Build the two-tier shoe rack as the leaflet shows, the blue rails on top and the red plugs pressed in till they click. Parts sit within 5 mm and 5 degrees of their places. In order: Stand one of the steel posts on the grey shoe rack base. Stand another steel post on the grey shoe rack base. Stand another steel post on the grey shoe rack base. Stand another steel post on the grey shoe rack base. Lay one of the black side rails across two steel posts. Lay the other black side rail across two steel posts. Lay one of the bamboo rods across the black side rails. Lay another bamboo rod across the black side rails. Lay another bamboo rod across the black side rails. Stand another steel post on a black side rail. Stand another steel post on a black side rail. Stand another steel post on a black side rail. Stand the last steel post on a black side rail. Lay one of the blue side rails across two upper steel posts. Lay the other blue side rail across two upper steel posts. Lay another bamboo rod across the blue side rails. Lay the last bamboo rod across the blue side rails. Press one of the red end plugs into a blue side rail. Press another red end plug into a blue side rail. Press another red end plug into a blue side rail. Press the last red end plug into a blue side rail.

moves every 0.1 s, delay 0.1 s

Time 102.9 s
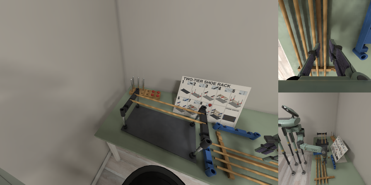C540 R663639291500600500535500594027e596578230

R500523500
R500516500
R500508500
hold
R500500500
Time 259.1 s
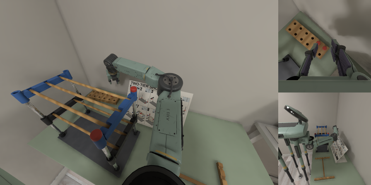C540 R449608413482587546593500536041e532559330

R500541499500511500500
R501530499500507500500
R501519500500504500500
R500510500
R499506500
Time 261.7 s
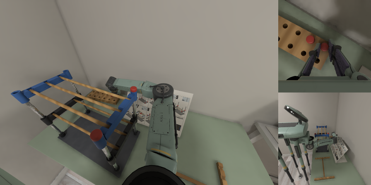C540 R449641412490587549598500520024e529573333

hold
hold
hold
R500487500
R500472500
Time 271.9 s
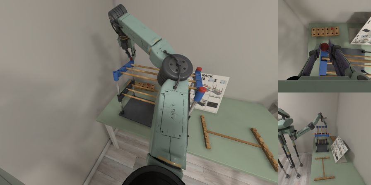C540 R488553416516586548594501467023e530538323

R500500502
hold
hold
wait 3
R501501500
hold
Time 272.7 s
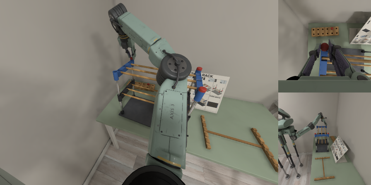C540 R488553416517587547594500467023e529537322

hold
R500501501
hold
R500501501500500500517
R500501500
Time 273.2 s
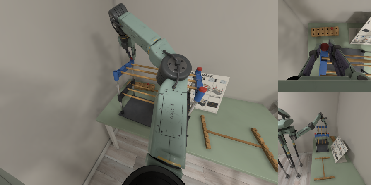C540 R488553416517587547594500467023e529537322

hold
hold
hold
hold
R500498500
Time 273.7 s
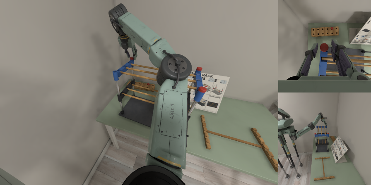C540 R488553416517587547594500467041e529537322

R500488499
R502477497
R511469488
R522468478
R532476469
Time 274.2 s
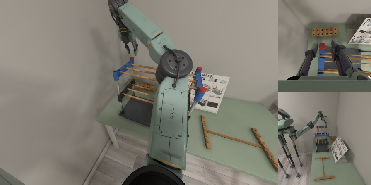C540 R490545414516587547594500467041e528534321

R535486463
R537494462e548499476
R537497461e546502474
R537500461e544504472
R538500460e542504470
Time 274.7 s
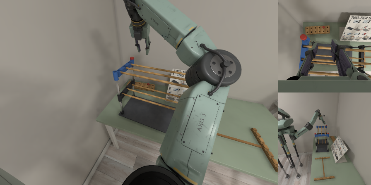C540 R509537394517586548594500467041e549530308

R538500460e539506469
R537500461e534507469
R535500463e531508470
R532499467
R525500473
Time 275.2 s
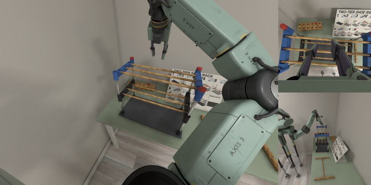C540 R526537376517586548594500467041e569533292

R518501481
R509501491
hold
hold
R500500500
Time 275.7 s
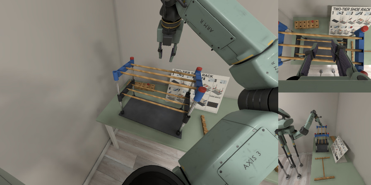C540 R534537367516586547594500467041e576536285

B504497500
B509492500
B517486500
B523480500
B530475500
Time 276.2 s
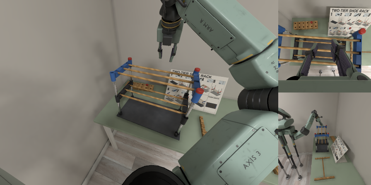C540 R534537367517587547594500467041e574536284

B535470500
B540466500
B544463500
B547460500
B550457500
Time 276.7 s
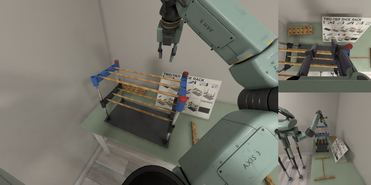C540 R534537367517587547594500467041e573536283

B552456500
B552457500
B551457500
B551457501
B549458500
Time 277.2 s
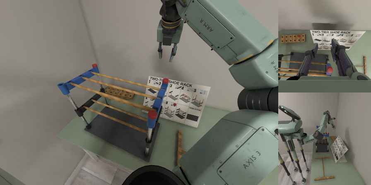C540 R534537367517587547594500467041e576536285

B546462500
B541465500
B537469500
B532473500
B526478500
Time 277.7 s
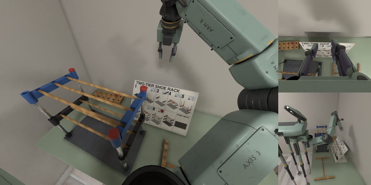C540 R534537367516587547594500467041e573536284

B519484500
B513489500
B506495500
hold
hold
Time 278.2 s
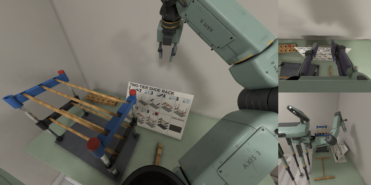C540 R534537367516587547594500467041e575536284

hold
hold
hold
hold
R487501499500498500500
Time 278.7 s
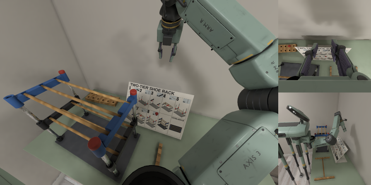C540 R534537367517587547594500467041e575536285

R473504499500495500500
R461515501500493500500
R457527504500492500500
R454535506500491500500
R455536505500491500500e493513521
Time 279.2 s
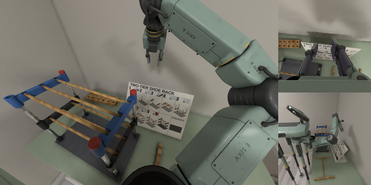C540 R518545368512587549597500477041e573536289

R455537504500491501500e492515523
R455538505500491501500e491514523
R456537507500491501500e489513523
R456537508500491500500e486513524
R457538510500491500500
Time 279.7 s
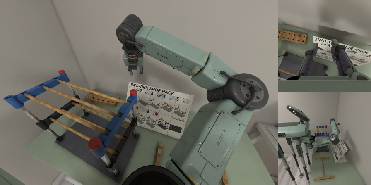C540 R494564371504587550600500492041e568543301

R458538512500491501500
R460538515500491501500
R461538518500491500500
R462537521500491500500
R463537523500491501500
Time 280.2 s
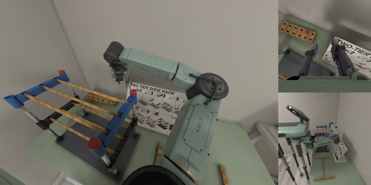C540 R473584379497587549600499508041e558550314

R465537526501491501500
R465538529501491501500
R467537530501491500500
R467537531501491500500
R468537531501491501500
